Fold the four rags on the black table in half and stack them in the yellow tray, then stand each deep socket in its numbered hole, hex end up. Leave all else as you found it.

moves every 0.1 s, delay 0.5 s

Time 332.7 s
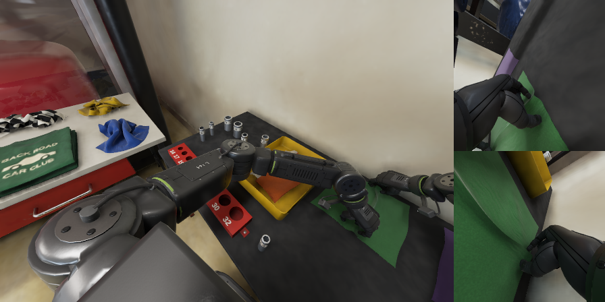C544 R643626329528594521442500581010t513526603i512561604m505537555r492534549l482533545e608569242 L598625296521597515441500581023t512485604i513436605m506463562r492466555l482467550e505576321 E536544

Rt501488501
Rr500500502 Li500496500
R499504499t501498500i500501500 L499503501t501499501i500499500
Rt501507499i500495499 Lt501496500i501505499
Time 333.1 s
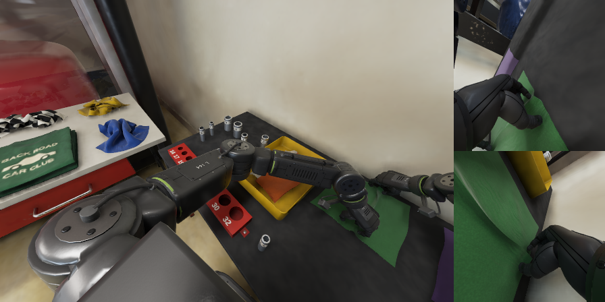C544 R643626329528594520442500581016t512520604i512562605m505536561r492534553l482533548e608569242 L598625296521597515441500581024t513487604i512436606m506463562r492466555l482467550e505576321 E536544

Rt501514498i501489498m500500497r500500498l500500498 Lt501490499i501511498m500500498r500500498l500500498
Rt502519497i502485497l501500498 L500504501t501485497i502517496m500500497
R500503499i502485497 Lt501484497i502515497r500500497
Rt502512498i502486497m500500497r500500498l501500498 L500503499t501484497i501510498m500500497l501500498
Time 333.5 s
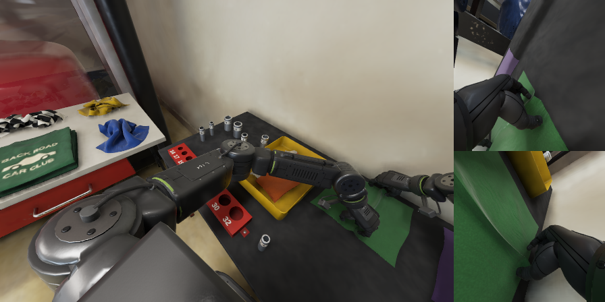C544 R643626329528594520442500581025t512512605i513563605m505537562r492534555l482533550e608569242 L598625296521597515441501581025t513487604i512436605m506463562r492466555l482467550e505576321 E536544

Ri502488497r500500498 Lt501486497r500500498
R501503497m500500497r500500498l500500498 Lt502487497i500504499m500500497r500500498l501500498
Rt500500501i501493499m500500497r500500498l500500498 Lt502493499i500501500r500500498l500500498
R500503498t500497501i500497500r500500498 Lt501497500i499498501m500500497r500500498l500500498
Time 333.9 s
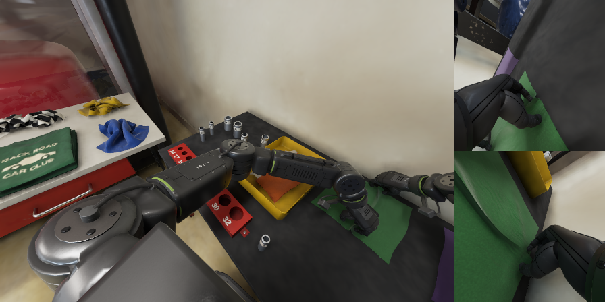C544 R643626329528594520442500581011t512524603i513558604m505537560r492534554l482533548e608569241 L598625296521597515441500581015t513483604i514448603m506463560r492466554l482467548e505576321 E536544

Rt500496501i500498500m500501498r500500498l500501498 Lt501499501i499497502r500500498
Rt500496501i500499500m500501500r499501499l500501499 Lt501500501i499496502m500500499r499499499l500499499
Rt500496502i500500501m500500502l500501500 Lt501501501m500500501l500499500
Rt500496501m500499503r500501501l500500502 Lm500500503r500500501l500499501
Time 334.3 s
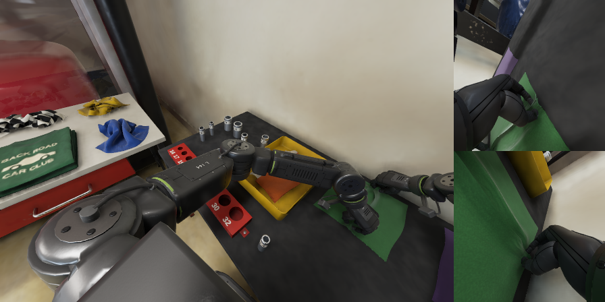C544 R643626329528594520442500581001t513531602i513552603m505537556r492534552l483533546e608569241 L598626296521597515441500581002t512474602i514454602m506463557r492466551l483467546e504576321 E536544

Rt500496501i500500501m500499504r500500502 Lt501501501r500500502l500500502
Rt500498500i500498500r500500503l500499503 Lt501500501i500499501m500500503r500500503l500501502
Rt501504499i501493498r500500502l500500501 Lt502495499i501503499r500500502
R500503498t501510497i502488496m500501499r500500499l500500499 Lt502489497i501509497m500500499r500500499l500500499
Rt501511497i502487496m500500497 Lt502487496i502511496m500500497
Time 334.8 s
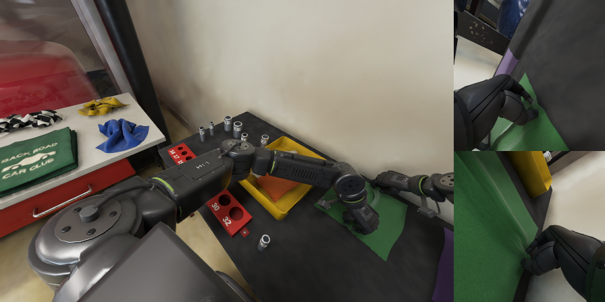C544 R643626329528594520442500581003t513529603i513552604m505537555r491534550l482534545e608569242 L598626296521597515441500581004t512474603i514452604m506463555r491465549l482466545e505576321 E536544

Rt501509497r500500498 Lr500500498l501499498
Ri502488496m500500497r500500498l501501498 Lm500500498r500500498l501499498
Rt501506498r500500498 Lm500500498r500500498
Ri502488496m500501498r500500498 Li501509497
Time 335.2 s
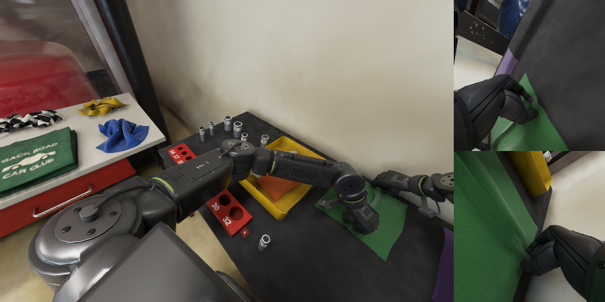C544 R643626329528594520442500581003t513528603i513552604m505536558r492534552l482533547e608569242 L598626296521597515441500581003t512473604i514452604m506463558r492466552l482467547e505576321 E536544

Rr500501498l500500498 Lm500499498r500499498l500499499
Rt501506498m500501499
Rt501507498i502488496l499501499 Lt502490497i501510497
Rr499501499 Lr499499499l500500499
Ri502487496m500500499 Li502510496
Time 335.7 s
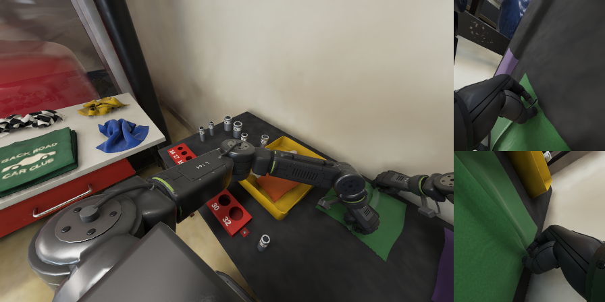C544 R643626329528594520442500581000t513534602i513550604m506537554r492534549l482534544e608569241 L598626295521597515441500581000t512470603i514454603m506463554r492466549l482466544e505576321 E536544

Rt501507498 Lt503488497i502511496
Ri502486495
Rt501508498
L500503501t502487496
R500503498t502508497i503486495 L500502501i502512495
R500499498t502509497i503485495 L500499501
R500495498 L500495501
R500488498499499500500i502485494 L499488501
R500480498t501510496i501485494 L499480500
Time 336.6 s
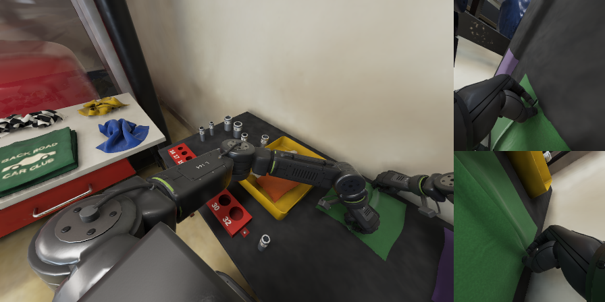C544 R643626329528594520442500581000t513534603i513549605m506538552r491536547l481535543e608569241 L598625295521597515441500581000t512470604i514455604m506462553r491464547l482465542e505576321 E536544

R499471498t501508497i501488496 L498471499
R498464499t501503499i501494498 L498465499
R498461499500499500500t501502499i501495498m500500501 L498463500
R498461500t500503499m500500502r500500501l501499501 L498462500501500500500
R497461500 L499462500
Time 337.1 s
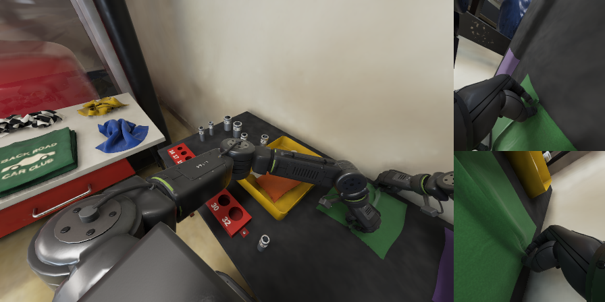C544 R643624329528594520442500581000t513534603i515546605m506538552r491536547l481535543e608568240 L598624295520597515441500581000t512469604i514456604m506462553r491464547l482465542e504575321 E536544

R497461500500499501500 L499461499
R497461500 L498461499500499500500e502478503
R496461500e499480503 L498461499e501476503
R493461498500499500500 L494463498e499478504
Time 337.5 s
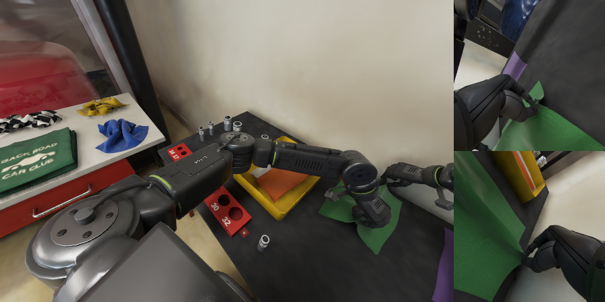C544 R643613329528594520441500581000t513533603i514546605m506538553r491536547l481535543e610563238 L597613295521597515441500581000t512469604i514456604m506462553r491464547l482465542e504571323 E536544

R488463496 L490464495500499500500
R482468492500499500500 L483468491
R476472490500498500500 L477472488500498500500
R472477487 L473477486
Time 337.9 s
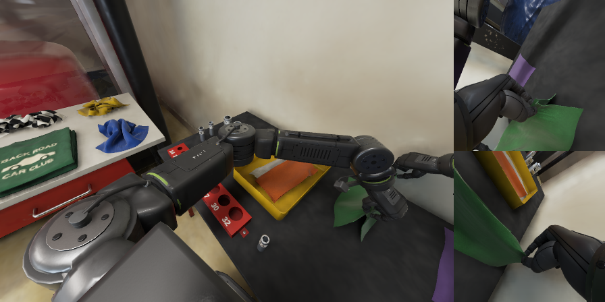C544 R643602329527594520440500580000t513533603i514546605m506538554r491536548l482535544e611558238 L597601295521597516441499580000t512469604i514456604m506462553r491464547l482465542e504565324 E536544

R469479487t501505499i501493498 L471480485
R468481486500498500500t501507498i501492497 L470482484499499500500
R468482486t501508498i502491497m500500499r500500499 L470482484499499500500
R470483486t501510497i502489496l500501499e505489484 L472483485
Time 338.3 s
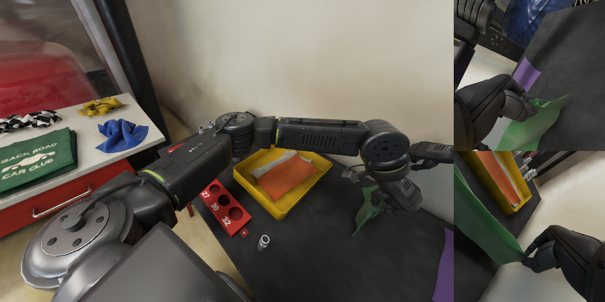C544 R639591328527594520439500580000t513533603i514546605m506538554r491536548l482535544e613551235 L595591294521597516440499580000t512469604i514456604m506462553r491464547l482465542e503558326 E536544

R473485488t501511496i502488495e503489486 L475485487500499500500
R479488490500499501500t501512495i502486494 L480488489
R483491493 L484491492500499501500
Rm500500499
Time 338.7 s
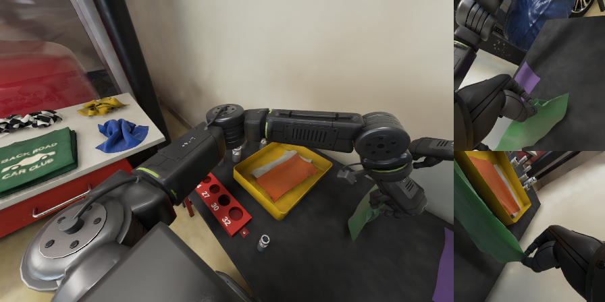C544 R631584324527594521438500579000t513533603i514546605m506538554r491536548l482535544e616548227 L586584289521596517438500579000t512469604i514456604m506462553r491464547l482465542e498555329 E536544

R494497498t499508497i498491496
Rt498504499i497495498 L497499499
Rt499504499m500500501l501499501
Rr500500501
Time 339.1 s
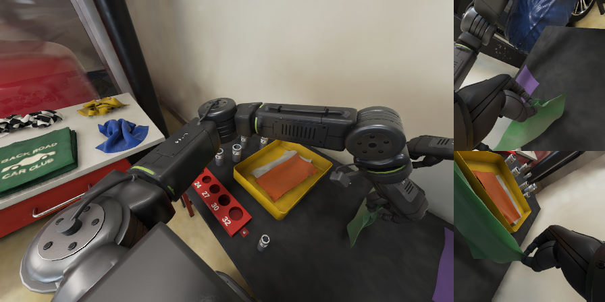C544 R623580320527594521437500578000t514534604i516546605m506538553r491536547l481535543e618544222 L579580285521596517437500578000t512469604i514456604m506462553r491464547l482465542e494552332 E536544

Ri501494498m500500502
hold
hold
hold
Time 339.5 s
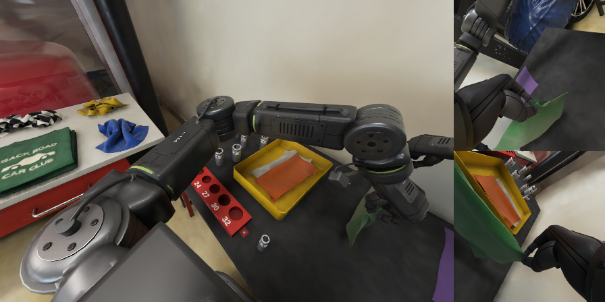C544 R621579320526594521437500578000t512533604i514546605m506538552r491536547l481535543e618544220 L577579284520597517437499578000t512469604i514456604m506462553r491464547l482465542e493551332 E536544

hold
hold
hold
hold
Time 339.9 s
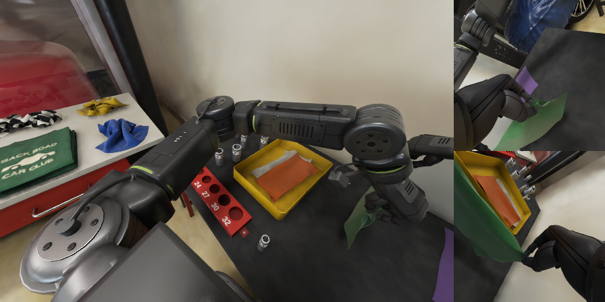C544 R621579320526594521437500578000t512533604i514546605m506538554r491536548l482535544e618544220 L577579284520597517437499578000t512469604i514456604m506462553r491464547l482465542e493551332 E536544

hold
hold
hold
hold
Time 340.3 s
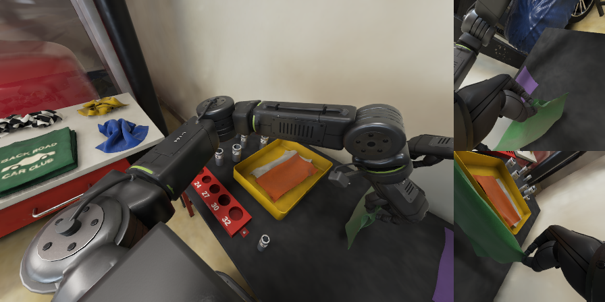C544 R621579320526594521437500578000t512533604i514546605m506538554r491536548l482535544e618544220 L577579284520597517437499578000t512469604i514456604m506462553r491464547l482465542e493551332 E536544

hold
hold
R498498499
R497490499 L499499500500500499500
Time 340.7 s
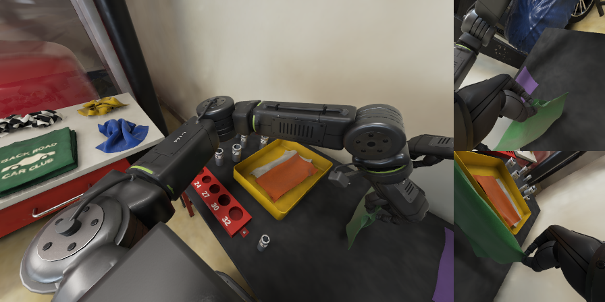C544 R621579320526594521437500578000t512533604i514546605m506538554r491536548l482535544e618544220 L577579284520597517437499578000t512469604i514456604m506462553r491464547l482465542e493551332 E536544

R497482498500500499500
R496475498
R495472498
R495472498
R495473498
R497480498
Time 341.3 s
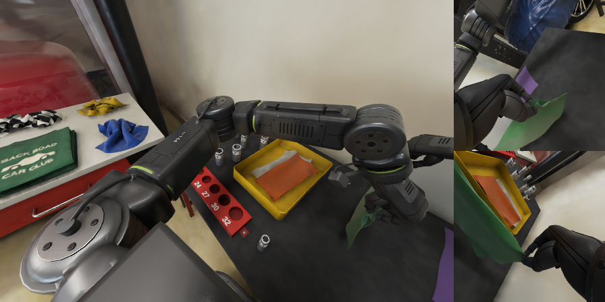C544 R621578319526594521437500578000t512533604i514546605m506538554r491536548l482535544e618543220 L577579284520597517437499578000t512469604i514456604m506462553r491464547l482465542e493551332 E536544

R498488499 L498500499
hold
hold
hold
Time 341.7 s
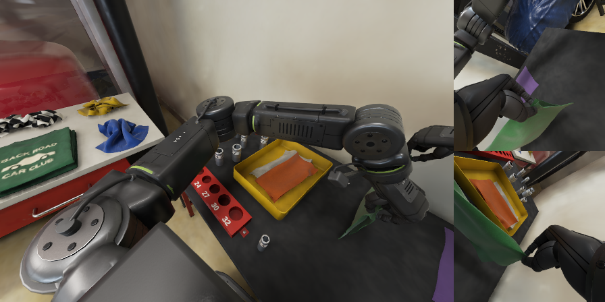C544 R620572319527594521437500578000t512533604i514546605m506538554r491536548l482535544e617540220 L577579284520597516437500578000t512469604i514456604m506462553r491464547l482465542e493551332 E536544

hold
R498499499
hold
hold
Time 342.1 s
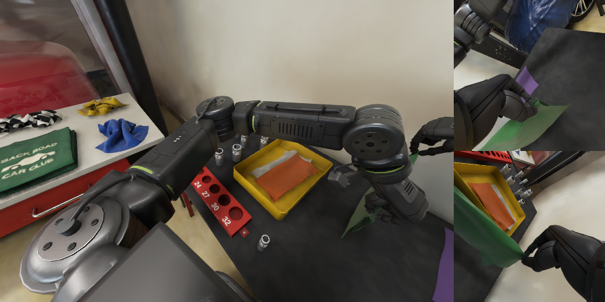C544 R620566319527594521437500578000t512533604i514546605m506538554r491536548l482535544e617539221 L577579284520597517437500578000t512469604i514456604m506462553r491464547l482465542e493551332 E536544

B500501500
B502508500
B505521499
L497499502 B509536499
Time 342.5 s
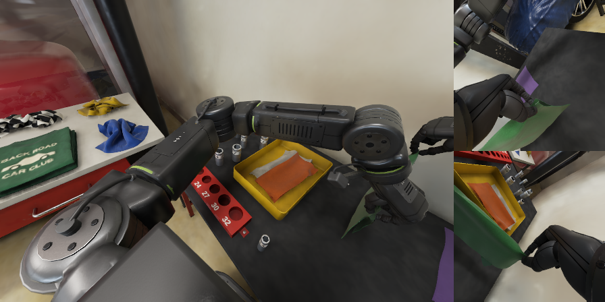C544 R620566319527594521437500578000t512533604i514546605m506538554r491536548l482535544e617539221 L577579284520597517437500578000t512469604i514456604m506462553r491464547l482465542e492551332 E536544

B512548499
B514556499
B514560499
B514558499
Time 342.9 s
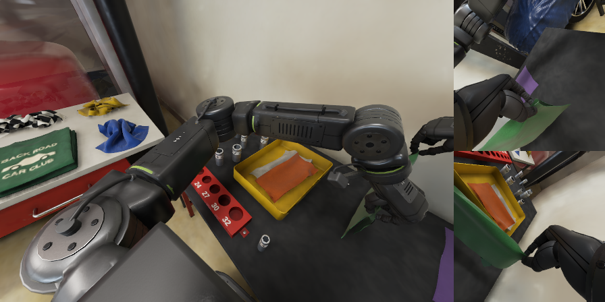C544 R620566319526594522437500578000t512533604i514546605m506538554r491536548l482535544e616539221 L577579285520597517437500578000t512469604i514456604m506462553r491464547l482465542e492551333 E536544

B512551499
B510540499
B506526499
hold
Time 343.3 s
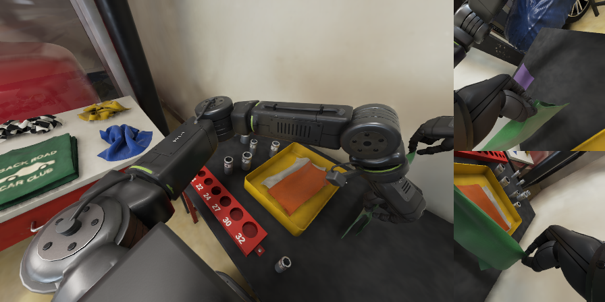C544 R619566319527594521437500578000t512533604i514546605m506538554r491536548l482535544e617538221 L577579285520597516437500578000t512469604i514456604m506462553r491464547l482465542e492551333 E536544

hold
hold
hold
hold
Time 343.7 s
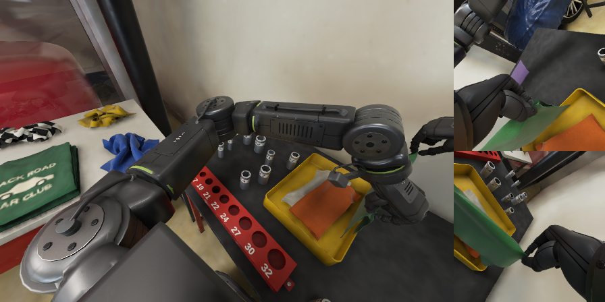C544 R620565318527594521437501578000t512533604i514546605m506538554r491536548l482535544e618538220 L577579284521597516437500578000t512469604i514456604m506462553r491464547l482465542e493551331 E536544

hold
hold
hold
hold
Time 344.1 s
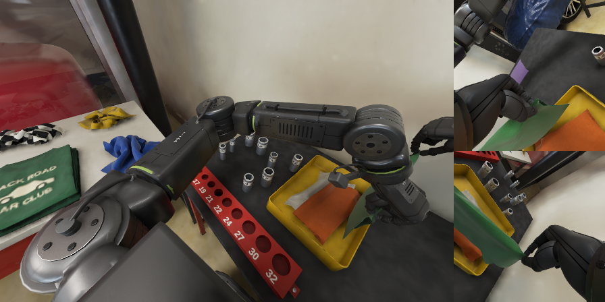C544 R620566319527594522437500578000t512533604i514546605m506538554r491536548l482535544e616539221 L577579284520596517437500578000t512469604i514456604m506462553r491464547l482465542e492551333 E536544

hold
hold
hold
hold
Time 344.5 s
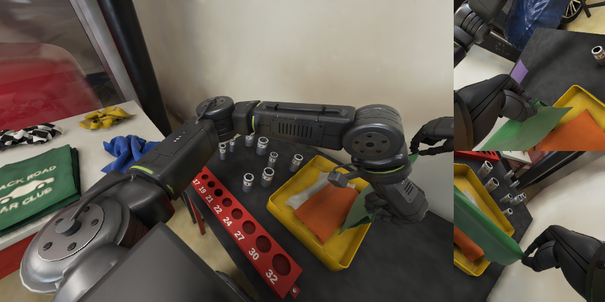C544 R620566319527594521437500578000t512533604i514546605m506538554r491536548l482535544e617539220 L577579284520597516437500578000t512469604i514456604m506462553r491464547l482465542e493551332 E536544

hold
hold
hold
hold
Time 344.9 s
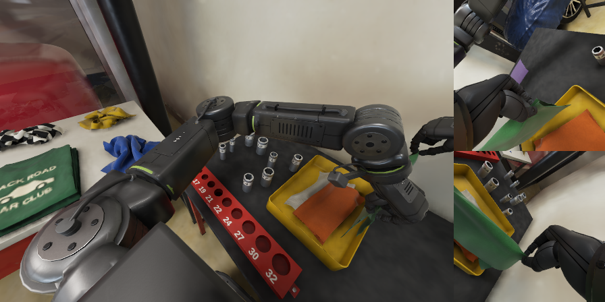C544 R620566319527594521437500578000t512533604i514546605m506538554r491536548l482535544e617539221 L577579284520597517437500578000t512469604i514456604m506462553r491464547l482465542e492551332 E536544

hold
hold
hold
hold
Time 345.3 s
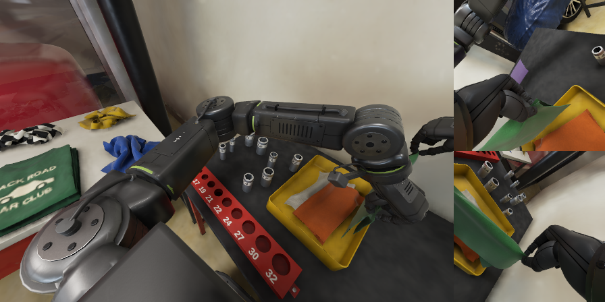C544 R620566319527594521437500578000t512533604i514546605m506538554r491536548l482535544e617539221 L577579284520597517437500578000t512469604i514456604m506462553r491464547l482465542e492551332 E536544

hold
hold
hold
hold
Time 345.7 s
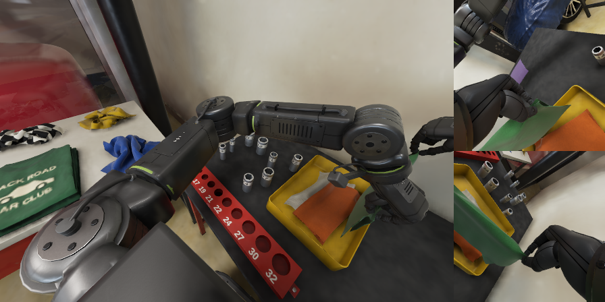C544 R620566319527594521437500578000t512533604i514546605m506538554r491536548l482535544e617539221 L577579284520597517437500578000t512469604i514456604m506462553r491464547l482465542e492551332 E536544

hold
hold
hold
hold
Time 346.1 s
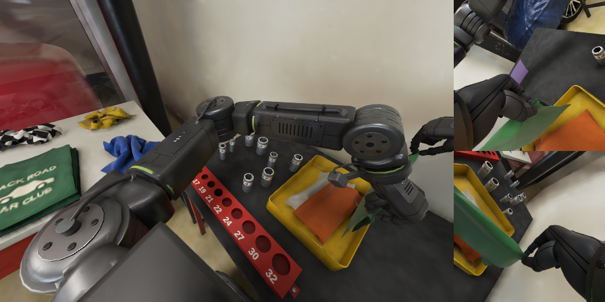C544 R620566319527594521437500578000t512533604i514546605m506538554r491536548l482535544e617539221 L577579284520597517437500578000t512469604i514456604m506462553r491464547l482465542e492551332 E536544

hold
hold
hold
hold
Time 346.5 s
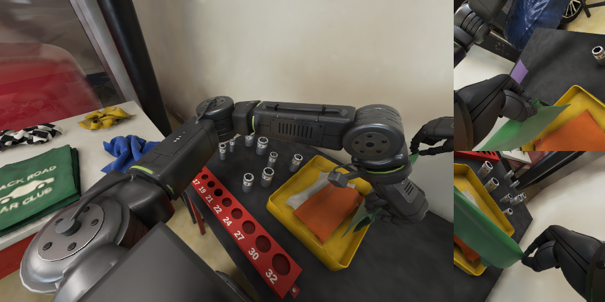C544 R620566319527594521437500578000t512533604i514546605m506538554r491536548l482535544e617539221 L577579284520597517437500578000t512469604i514456604m506462553r491464547l482465542e492551332 E536544

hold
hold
R498501500 L498501500
R497504501 L498504501
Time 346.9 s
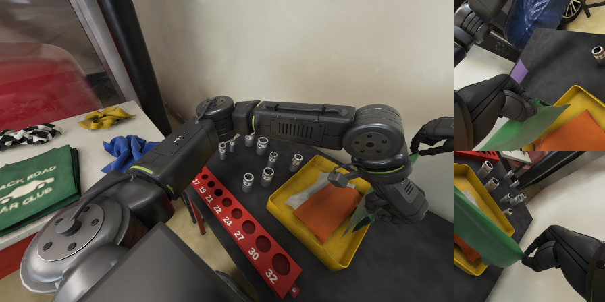C544 R620566319527594521437500578000t512533604i514546605m506538554r491536548l482535544e617539221 L577579284520597517437500578000t512469604i514456604m506462553r491464547l482465542e492551332 E536544

R496507503 L498507501
R496510504 L498511502
R495513505 L497514502
R495515505 L497516502
R494517506 L496517502
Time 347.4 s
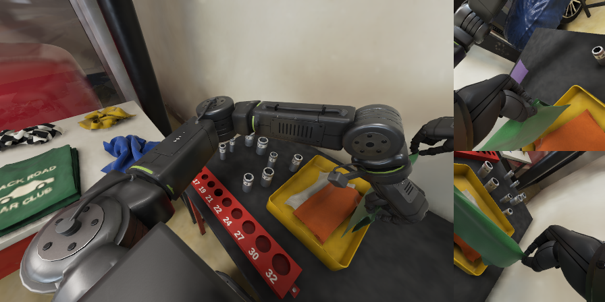C544 R620566319527594521437500578000t512533604i514546605m506538554r491536548l482535544e617539221 L577579284520597517437500578000t512469604i514456604m506462553r491464547l482465542e492551332 E536544

R494518506 L497518502
R494518507 L497519503500499500500
R494518506501499500500 L497519503
R493518507 L497517503
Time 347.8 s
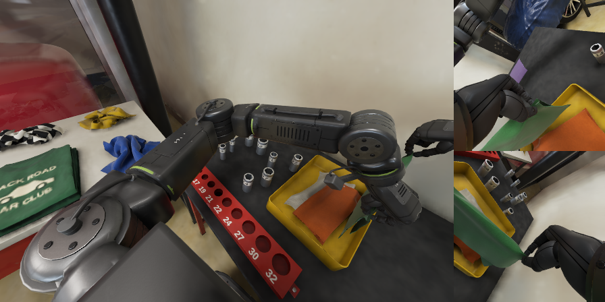C544 R619569320527594521437500578000t512533604i514546605m506538554r491536548l482535544e617540221 L577582285520597516437500578000t512469604i514456604m506462553r491464547l482465542e492553333 E536544

R493517507 L497514503
R492516508 L496512503
R491515510 L495511504
R490514511 L495509504
